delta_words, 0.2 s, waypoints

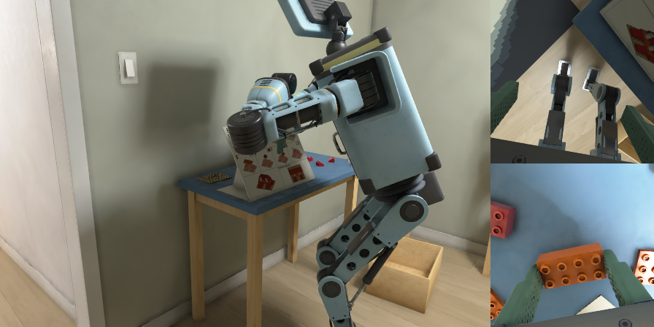R 140 446 1775, -1 100 0, 98 1 22, 62. L 126 264 1223, 0 100 0, 17 0 98, 110. Base. Camera 492, 0 26 97, 100 -1 0

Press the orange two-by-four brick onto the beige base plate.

R left 58 near 26 ccw 6 close 10 L right 0 B500500500
